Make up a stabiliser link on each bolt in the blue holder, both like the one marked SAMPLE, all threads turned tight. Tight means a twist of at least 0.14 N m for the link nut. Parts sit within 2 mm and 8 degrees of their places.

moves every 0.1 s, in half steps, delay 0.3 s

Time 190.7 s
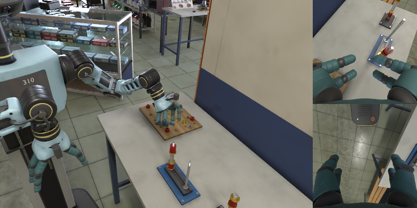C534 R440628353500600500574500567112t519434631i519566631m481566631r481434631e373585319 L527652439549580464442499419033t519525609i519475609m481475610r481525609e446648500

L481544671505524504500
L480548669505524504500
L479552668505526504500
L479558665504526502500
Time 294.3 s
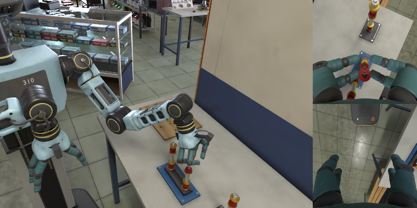C534 R440628353500600500574500567112t519434631i519566631m481566631r481434631e373585319 L544653383533591474439500421018t519517609i519483609m481482609r481518609e471645431

L496508500
L496510500
L496510500
L498512501e501504509
L498516501r500491495
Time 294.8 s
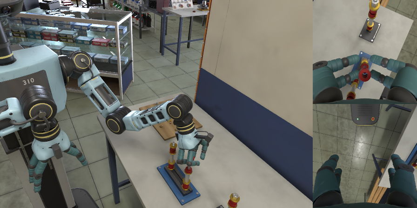C534 R440628353500600500574500567112t519434631i519566631m481566631r481434631e373585319 L544654383533591474439500421018t519517609i519483609m481482609r481518609e470645431

L498520501
L497528502
L496534500
L496532500
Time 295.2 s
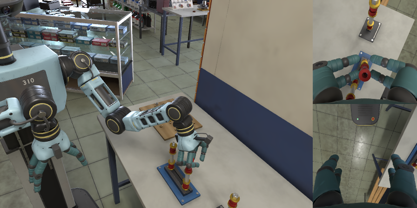C534 R440628353500600500574500567112t519434631i519566631m481566631r481434631e373585319 L544656383533591474439500421018t519517609i519483609m481482609r481518609e470646432

L497526499t500506500i500494500m500502497r500497496
L498516501t500507500i500492500m500500497r500500496
Li500493500m500499497r500501496
Lm500498498r500502498
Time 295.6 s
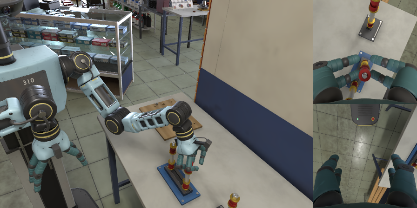C534 R440628353500600500574500567112t519434631i519566631m481566631r481434631e373585319 L544661383533591474439500421018t519517609i519483609m481482609r481517609e469648434

Lm500498499r500503499
Lm500497500r500503500
Lm500497501r500504502
Lm500497502r500504503
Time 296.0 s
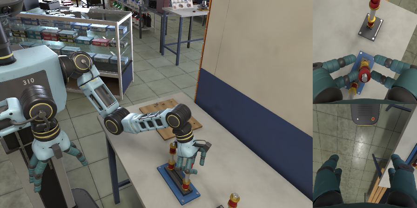C534 R440628353500600500574500567112t519434631i519566631m481566631r481434631e373585319 L544663383533591474439500421032t519524609i519476609m481480607r481519606e468649434

Lm500497502
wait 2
L488486508t500502501i500499501m500498501r500501501
L476472515
L461454527t500501501m500499501
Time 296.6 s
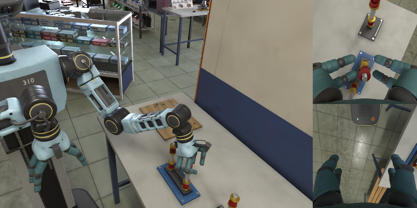C534 R440628353500600500574500567112t519434631i519566631m481566631r481434631e373585319 L544663383533591474439500421033t519524609i519475609m481476609r481524609e468649434

L453442542
L466444569501500497500
L488458600498500497500
L516482630497500495500
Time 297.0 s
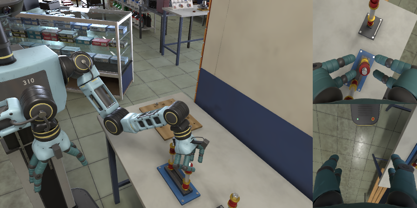C534 R440628353500600500574500567112t519434631i519566631m481566631r481434631e373585319 L541660385533591474439500421035t519526610i519475610m481475610r481525610e467650435

L539506651496500493500
L549526666496500493500
L549536670495498492500
L540542674495498492500
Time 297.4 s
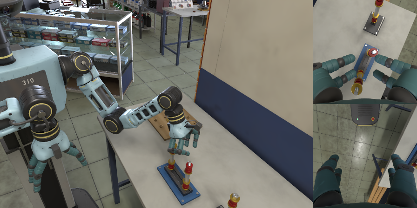C534 R440628353500600500574500567112t519434631i519566631m481566631r481434631e373585319 L539653401536589472439500421035t519525610i519474610m481474610r481525610e466653443

L530546673495498489500
L516550675495498489500
L502552674495498489500
L487556674496498490500
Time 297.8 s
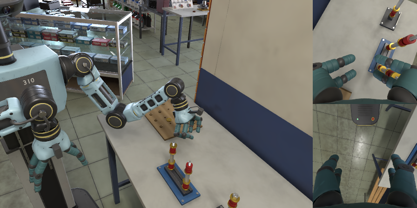C534 R440628353500600500574500567112t519434631i519566631m481566631r481434631e373585319 L546658424538587469439499421035t519525610i519474610m481474610r481525610e465656453

L475558673496498490500
L463562668495498492500
L449564663495498492500
L442564651495498492500
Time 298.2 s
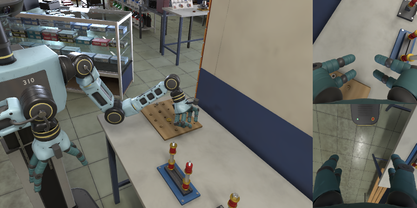C534 R440628353500600500574500567112t519434631i519566631m481566631r481434631e373585319 L548667451543584466439499421035t519525610i519474610m481474610r481525610e458659464

L438562637497498492500
L440558614497498492500
L445552592
L456546566498498497500
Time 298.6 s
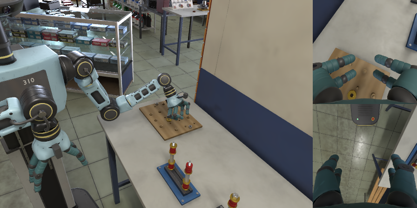C534 R440628353500600500574500567112t519434631i519566631m481566631r481434631e373586319 L542677477547580464440499420035t519525610i519474610m481474610r481525610e449661472

L469538544
L483526525
hold
hold
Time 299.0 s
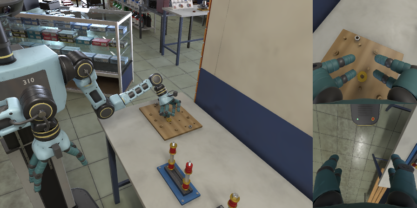C534 R440628353500600500574500567112t519434631i519566631m481566631r481434631e373586319 L533686494550578462440500420035t519525610i519474610m481474610r481525610e441662477

hold
hold
hold
L497506499
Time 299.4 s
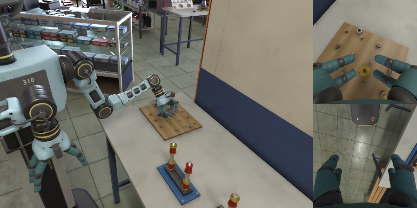C534 R440628353500600500574500567112t519434631i519566631m481566631r481434631e373586319 L532689496551578462440500420035t519525610i519474610m481474610r481525610e441662477

L497514499
L497524499
L497528499
L496528500
L496526500t500495499i500504499m500505499r500495499
L498520501t500489499i500510499m500511499r500489499
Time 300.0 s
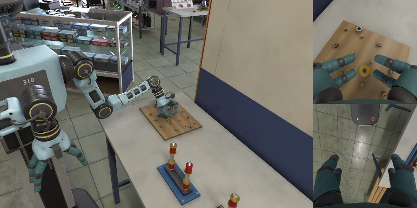C534 R440628353500600500574500567112t519434631i519566631m481566631r481434631e373586319 L532691496551578462441500420035t519525610i519474610m481474610r481525610e440663476

L498514501i500510499r500489499
Lt500491499i500510499m500509499r500491499
Lt500499499i500503498m500503498r500497498
Lt500498498i500504497m500506497r500495497
